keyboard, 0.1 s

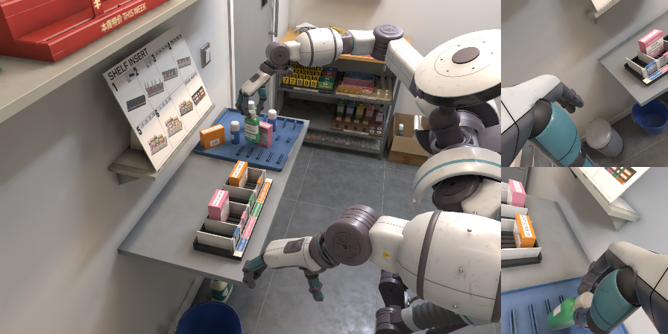R 8 782 1398, 0 100 0, -90 -1 -43, 23, tips 22 35 153, 31 77 154, 6 81 154. L 75 710 511, 0 100 0, 95 0 -33, 119, tips 22 14 152, 30 -130 154, 6 -130 154. Base. Camera 972, 0 61 80, 100 0 0

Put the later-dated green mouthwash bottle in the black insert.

R> a1 r10 s3 q1 x15
